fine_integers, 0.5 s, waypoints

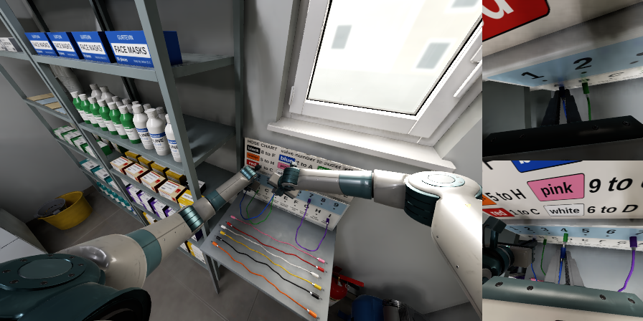R 718 75 1035, 46 22 -86, -12 -94 -31, 12. L 790 248 913, 44 13 -89, -13 -97 -21, 12. Base. Camera 139 33 1671, 73 29 -62, 37 -93 0
71776,7455,103498,-27782,2770,-6505,1203,78956,24774,91289,-28797,2558,-6565,1249,0,0,0

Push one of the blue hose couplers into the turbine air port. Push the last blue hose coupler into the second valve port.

71757,7457,103502,-27780,2771,-6506,1,78932,24743,91340,-28805,2565,-6558,2749,-19,1,2
